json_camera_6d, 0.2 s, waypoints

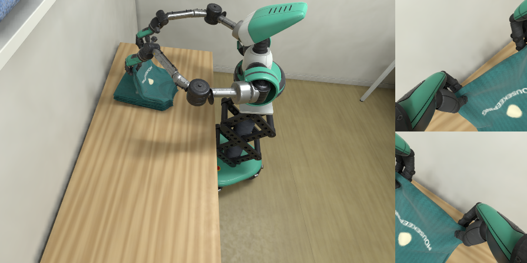R -326 -493 1469, -15 67 73, -99 -8 -13, 3, tips 15 35 125, 20 52 126, 4 52 124, -12 47 122, -28 49 109. L -345 -335 1350, -14 53 84, 97 24 1, 2, tips 18 -41 123, 19 -59 126, 4 -57 124, -12 -53 121, -28 -54 109. Base. Camera 1134, 11 -61 -79
{"right": {"position": [-0.326, -0.493, 1.469], "rotation": [0.033, 0.740, -0.672, -0.988, -0.077, -0.132], "gripper": 0.003, "thumb": [0.015, 0.035, 0.125], "index": [0.020, 0.052, 0.126], "middle": [0.004, 0.052, 0.124], "ring": [-0.012, 0.047, 0.122], "little": [-0.028, 0.049, 0.109]}, "left": {"position": [-0.345, -0.335, 1.350], "rotation": [0.192, -0.817, 0.544, 0.971, 0.237, 0.014], "gripper": 0.002, "thumb": [0.018, -0.041, 0.123], "index": [0.019, -0.059, 0.126], "middle": [0.004, -0.057, 0.124], "ring": [-0.012, -0.053, 0.121], "little": [-0.028, -0.054, 0.109]}, "base": [0.000, 0.000, 0.000]}

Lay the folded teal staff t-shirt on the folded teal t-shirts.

{"right": {"position": [-0.338, -0.486, 1.481], "rotation": [0.018, 0.739, -0.674, -0.990, -0.083, -0.117], "gripper": 0.000, "thumb": [0.018, 0.065, 0.111], "index": [0.019, 0.033, 0.118], "middle": [0.005, 0.046, 0.122], "ring": [-0.011, 0.045, 0.120], "little": [-0.028, 0.050, 0.110]}, "left": {"position": [-0.357, -0.328, 1.362], "rotation": [0.204, -0.815, 0.542, 0.970, 0.242, -0.002], "gripper": 0.000, "thumb": [0.019, -0.066, 0.112], "index": [0.020, -0.041, 0.119], "middle": [0.004, -0.053, 0.122], "ring": [-0.012, -0.052, 0.121], "little": [-0.028, -0.054, 0.109]}, "base": [0.000, 0.000, -0.001]}
